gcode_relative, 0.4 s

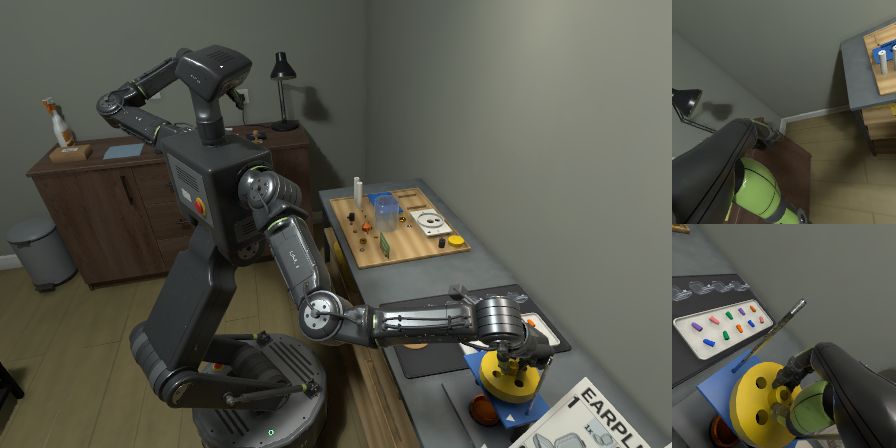R 189 -761 165, 1 -2 -100, 98 -22 2, 14, tips 15 32 124, 24 60 125, 6 62 125, -10 43 56, -22 41 51. L 312 482 386, 0 0 -100, -100 0 0, 96, tips 15 12 123, 21 -106 124, 4 -106 125, -13 -107 122, -28 -104 102. Base. Camera -376 -891 815, 56 62 -55, 73 -68 -3

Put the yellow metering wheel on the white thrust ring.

T1 G91 G1 X0.5 Y-0.1 Z-10.0 A0.0 B0.0 C0.0 S0.6
